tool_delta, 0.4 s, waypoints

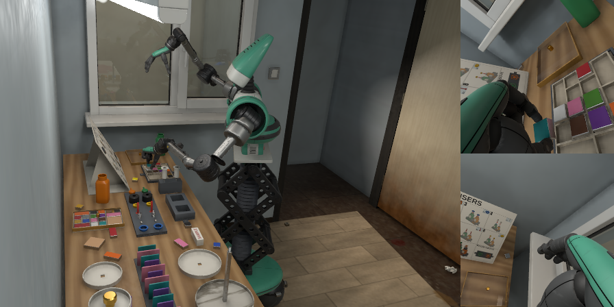R -351 411 2182, 0 100 0, -100 0 0, 96, tips 15 -12 123, 21 106 124, 4 106 125, -13 107 122, -28 104 102. L -349 865 1970, -26 96 8, 57 22 -79, 13, tips 17 -27 124, 16 -67 125, 7 -45 63, -10 -43 56, -22 -42 51. Base. Camera 933, 3 36 93, 100 -9 0

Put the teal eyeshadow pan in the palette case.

R501499500500500499500t500500500 L511491514500500500487t500490497i502511497m500500500r500501499l500500500 B500500500
